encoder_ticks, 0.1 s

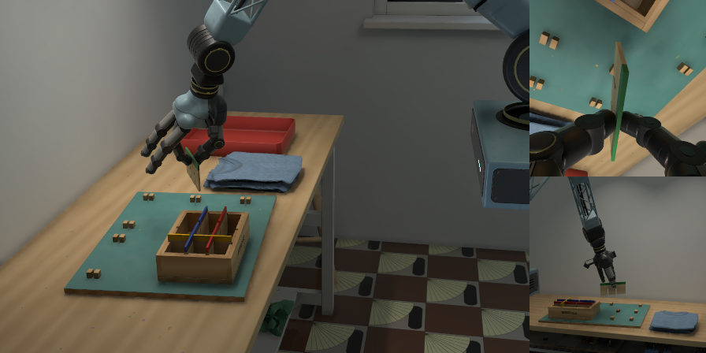R joints 18 41 10 106 -51 22 5, 772 -179 173, 27 -24 -93, 85 51 11, 0, tips 0 -13 175, 30 98 175, 0 8 177, -30 98 175. Torso joints 565. Camera 289 1389 755, 19 -91 -36, -98 -19 -3
2251,2519,2163,3253,1464,2302,2110,0,0,-13,175,30,98,175,0,8,177,-30,98,175,565

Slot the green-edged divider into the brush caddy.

2269,2490,2198,3321,1406,2236,2006,0,0,5,166,30,98,176,0,-19,162,-30,98,176,565
